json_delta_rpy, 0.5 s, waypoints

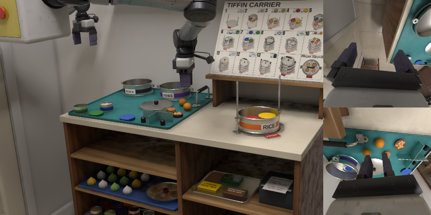R 515 -286 115, 0 0 -100, -93 -37 0, 26. L 559 300 239, 0 0 -100, 0 -100 0, 94. Base. Camera -860 -1215 532, 76 58 -29, 60 -80 -5

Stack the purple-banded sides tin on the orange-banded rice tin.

{"right": {"position": {"x": 63.0, "y": 173.1, "z": -20.3}, "rotation": {"roll": 0.2, "pitch": 0.2, "yaw": -15.1}}, "left": {"position": {"x": -0.1, "y": 0.0, "z": -0.2}}, "base": {"forward": -0.1, "left": 0.0, "turn_left": 0.0}}
